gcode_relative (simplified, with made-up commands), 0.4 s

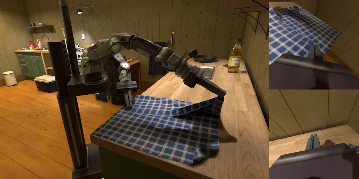R 516 -758 1052, 62 -61 -49, -71 -71 0, 2. L 214 -489 929, -11 -82 -56, -99 13 0, 4. Camera 52 -1214 1297, 24 90 -35, 96 -28 -5

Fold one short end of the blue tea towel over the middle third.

T1 G91 G1 X-4.9 Y-25.5 Z-15.3 A-1.4 B-0.7 C-2.4 S3.8
T2 G91 G1 X0.0 Y0.0 Z0.0 A0.0 B0.0 C0.0 S7.0
